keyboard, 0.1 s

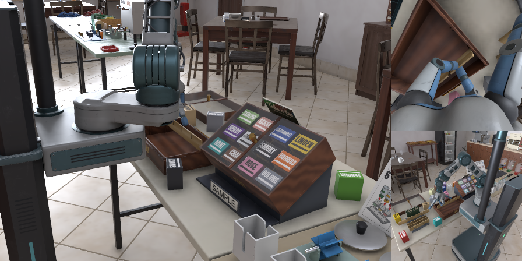R -87 508 1415, 3 100 -2, 90 -2 44, 0, tips 0 -8 157, 127 0 135, 0 8 157, -126 0 136. Base. Camera 594, 0 37 93, 100 -1 0

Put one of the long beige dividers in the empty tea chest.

> f3
